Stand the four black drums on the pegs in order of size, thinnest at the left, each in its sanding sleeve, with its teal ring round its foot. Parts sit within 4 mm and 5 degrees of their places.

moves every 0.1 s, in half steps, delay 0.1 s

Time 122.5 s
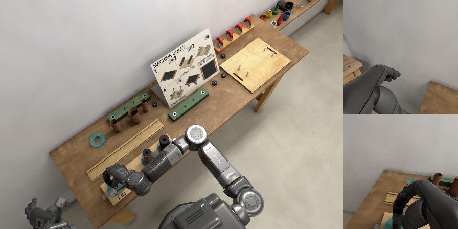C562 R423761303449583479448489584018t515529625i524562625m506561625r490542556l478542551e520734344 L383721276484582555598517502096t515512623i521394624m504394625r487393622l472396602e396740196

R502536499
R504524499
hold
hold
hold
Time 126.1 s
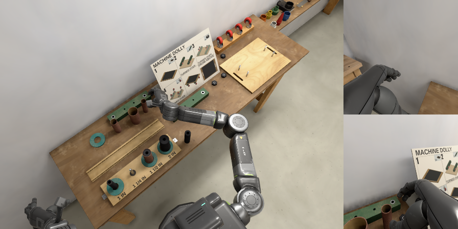C562 R465761410442579520510483598052t515513625i524580626m506580625r490540566l479539559e567738359 L383721276484582555598517502096t515512623i521394624m504394625r487393622l472396602e396740196

R503498497500502500500
hold
R502498499
R496506501
R486520503
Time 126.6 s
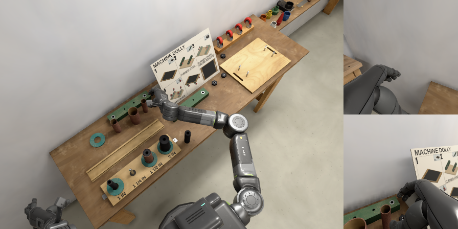C562 R465761410442579520511483598052t515513625i524580626m506580625r490540566l479539559e567738359 L383721276484582555598517502096t515512623i521394624m504394625r487393622l472396602e396740196

R476534505
R471540507
R471540509
R473540508
R479530506
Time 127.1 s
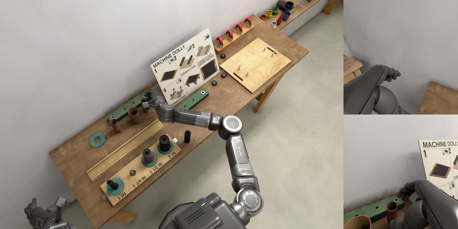C562 R459769412442579520511483598052t515513625i524580626m506580625r490540566l479539559e561742359 L383721276484582555598517502096t515512623i521394624m504394625r487393622l472396602e396740196

R485522506502500499500
R493512503
hold
hold
hold
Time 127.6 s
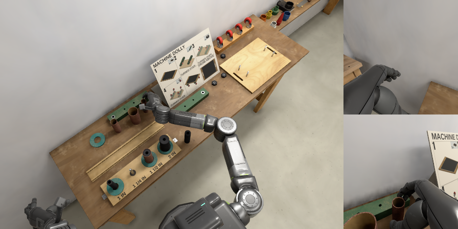C562 R455775413443579520511482598052t515513625i524580626m506580625r490540566l479539559e556744358 L383721276484582555598517502096t515512623i521394624m504394625r487393622l472396602e396740196

Rt500506500i500494500m500495500
Rt500511500i500488500m500489500
Rt500512499i500487499m500488500
Rt500512499i499486499m500488500
Rt500511500i499494500m500489500
Rt500498500i500501500m500495500
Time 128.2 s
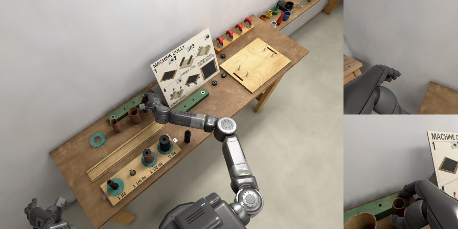C562 R455775413443579520511482598026t515525624i524566626m506566625r490540566l479539559e556744358 L383721276484582555598517502096t515512623i521394624m504394625r487393622l472396602e396740196

Rt500502499i500498499m500500499
Rt501507498i499495499m500498498r500500499l500500499
Rt501510498i499495499r500500497l501500497
Rt501508498
R502486499t500509498i499494499m500496499r500500497
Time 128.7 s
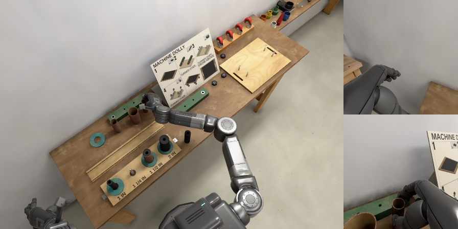C562 R455775413443579520511482598025t515525624i524566626m506565625r490540564l479539558e556744358 L383721276484582555598517502096t515512623i521394624m504394625r487393622l472396602e396740196

R502464499r500500497l500500498
R501434497500498500500l500500498
R502408493500494500500t501510498r500500497l500500498
R499390487500492500500m500495498r500500497l500501498
R498384477500488500500l500501498
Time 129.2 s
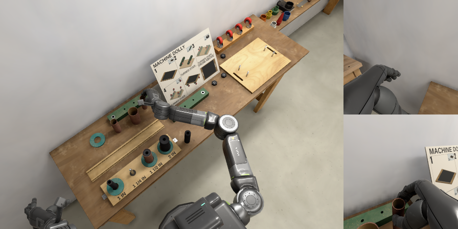C562 R454761412442579519508482598025t514526624i524565626m506565625r490540560l479539555e557739358 L383721276484582555598517502096t515512623i521394624m504394625r487393622l472396602e396740196

R494388466500486500500t502510498r500501498l500501498
R489392455500486500500t502511498l500501498
R484402442498486501500i500494498
R481410428498484501500r499501499
R479426416499484498500
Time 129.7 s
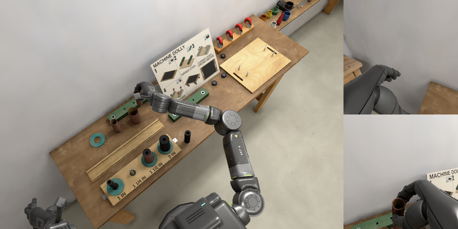C562 R451735401441580512497483598024t515526624i524565626m506565625r490541557l478541552e556726358 L383721276484582555598517502096t515512623i521394624m504394625r487393622l472396602e396740196

R477436404499482498500t501512497r500501499l500501499
R474454398500482500500r500502499
R473466395500482500500
R472478393500482500500t502512497i498494498
R472488391497482499500
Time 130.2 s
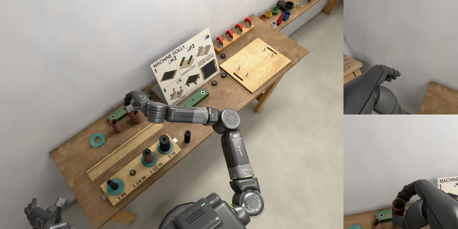C562 R444723377440580503482483597024t514526624i524565625m506565625r490543556l478542551e552719356 L383721276484582555598517502096t515512623i521394624m504394625r487393622l472396602e396740196

R469496390497480499500
R470504392500482500500
R471510389500482500500
R472516391500482500500
R472520391499482498500
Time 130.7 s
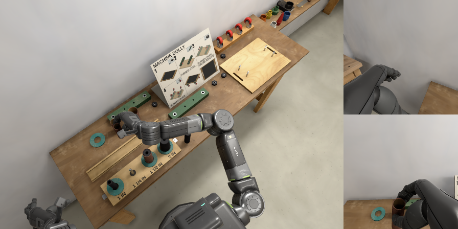C562 R436724349441580494467483593024t515526624i523565625m506565625r490543556l478542551e545716354 L383721276484582555598517502096t515512623i521394624m504394625r487393622l472396602e396740196

R472524391499482498500
R472528393498484501500
R473530395498484501500
R473534395500486500500
R472534397500488500500
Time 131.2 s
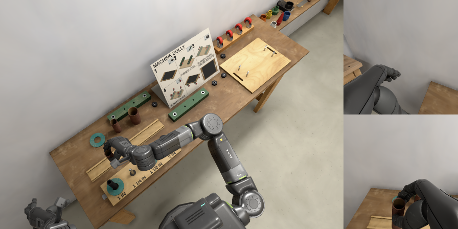C562 R428731322443581485454484587024t515526624i523565625m506565625r490543556l478542551e534717349 L383721276484582555598517502096t515512623i521394624m504394625r487393622l472396602e396740196

R476534409500490500500
R482528425500492500500
R491518452500494500500
R498508477
hold
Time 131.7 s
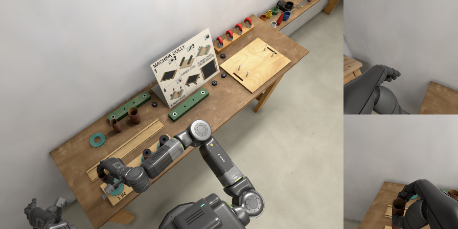C562 R423738304445581481448484584024t515526624i523565625m506565625r490543556l478542551e522719343 L383721276484582555598517502096t515512623i521394624m504394625r487393622l472396602e396740196

hold
hold
R502498499
R502502499499500498500
R502506499498500494500
R502510499497500493500
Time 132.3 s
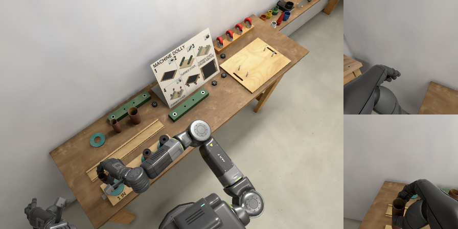C562 R423739303445581481448485584024t515526624i523565625m506565625r490543556l478542551e522719343 L383721276484582555598517502096t515512623i521394624m504394625r487393622l472396602e396740196

R504510499498500494500
R504510499
R504510499
R502510499
R502510499
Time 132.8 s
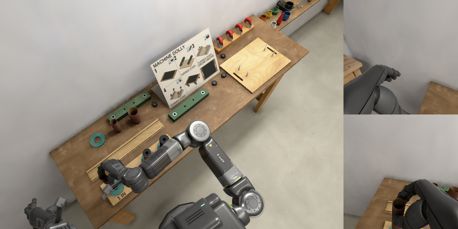C562 R423742303448583480448488584024t515526624i523565625m506565625r490543556l478542551e521720343 L383721276484582555598517502096t515512623i521394624m504394625r487393622l472396602e396740196

R504508499
R504506499
hold
hold
hold
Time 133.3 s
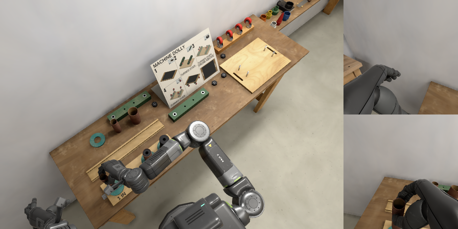C562 R423744303448583480448488584024t515526624i523565625m506565625r490543556l478542551e521721343 L383721276484582555598517502096t515512623i521394624m504394625r487393622l472396602e396740196

hold
R504520500
R504544500
R504568499
R504574499
R504578499
R504572499
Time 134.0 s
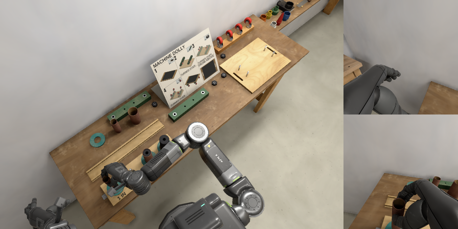C562 R423756303448583480448488584024t515526624i523565625m506565625r490543556l478542551e521727344 L383721276484582555598517502096t515512623i521394624m504394625r487393622l472396602e396740196

R504556499
R504538499
R504524499
R504520500
hold
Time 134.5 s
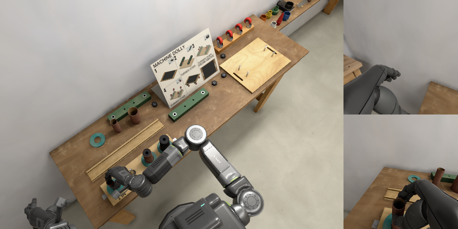C562 R423769303448583480448488584024t515526624i523565625m506565625r490543556l478542551e521735344 L383721276484582555598517502096t515512623i521394624m504394625r487393622l472396602e396740196

Rt500512497i500494499
hold
hold
Rt500506499i499496499m500498499
Rt501500500i499500500m500499500
